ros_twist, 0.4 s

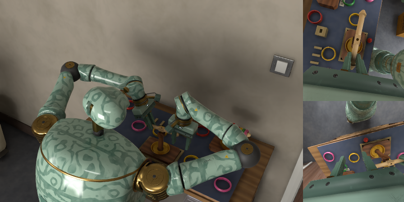R 370 -197 1066, 0 0 -100, 2 100 0, 51. L 457 -12 1015, 3 -44 -90, -100 -1 -2, 15. Base. Camera -607 -587 2085, 70 38 -61, 50 -86 3

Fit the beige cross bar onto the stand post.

right_twist: {linear: {x: 0.000, y: 0.000, z: 0.000}, angular: {x: 0.00, y: 0.00, z: 0.00}}
right_gripper: {position: 0.051}
left_twist: {linear: {x: 0.002, y: 0.000, z: -0.022}, angular: {x: 0.00, y: 0.00, z: 0.00}}
left_gripper: {position: 0.008}
cmd_vel: {linear: {x: 0.000, y: 0.000}, angular: {z: 0.000}}
